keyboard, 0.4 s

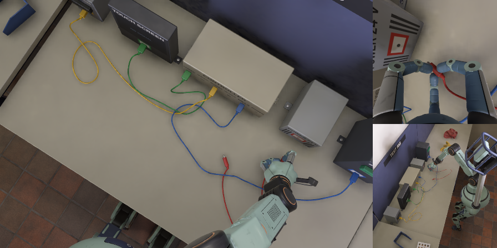R 312 1159 12, 29 85 44, -47 53 -71, 12, tips 0 -14 130, 13 5 130, -13 6 130. Base. Camera 1184, 0 99 11, 100 0 0

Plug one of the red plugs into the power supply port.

> r15 x12
